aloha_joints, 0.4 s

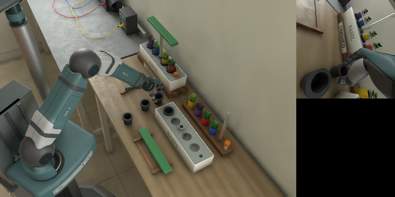R joints -81 42 101 -4 -30, 158 614 54, 31 8 -95, -25 97 0, 46, tips 15 16 125, 21 76 126, 4 77 126. Torso joints 666. Base. Camera 661 -203 1154, -37 54 -76, 82 57 0
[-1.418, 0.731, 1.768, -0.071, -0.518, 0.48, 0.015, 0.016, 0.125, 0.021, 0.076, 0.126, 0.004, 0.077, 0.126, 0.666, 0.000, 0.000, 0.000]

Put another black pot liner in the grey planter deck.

[-1.397, 0.621, 1.799, 0.003, -0.520, 0.32, 0.016, 0.028, 0.123, 0.021, 0.069, 0.124, 0.004, 0.073, 0.125, 0.667, 0.000, 0.000, 0.000]
